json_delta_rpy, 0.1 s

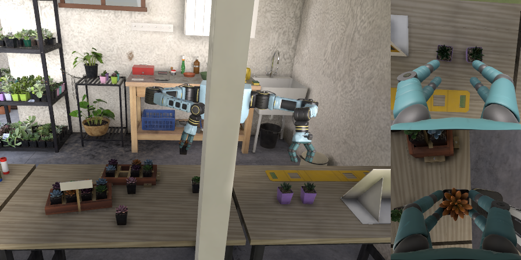R 422 -184 166, 5 -29 -96, -99 -17 0, 42, tips 19 -29 131, 19 29 131, -19 29 131, -19 -29 131. L 533 418 211, 36 9 -93, 26 -97 1, 57, tips 19 37 131, 19 -37 131, -19 -37 131, -19 37 131. Base. Camera 1893 62 886, -91 -12 -39, -15 99 5

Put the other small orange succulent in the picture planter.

{"right": {"position": {"x": 14.7, "y": -23.9, "z": -0.2}, "rotation": {"roll": 0.1, "pitch": 0.1, "yaw": 0.3}, "grip": 0.24}, "left": {"grip": 0.52}}
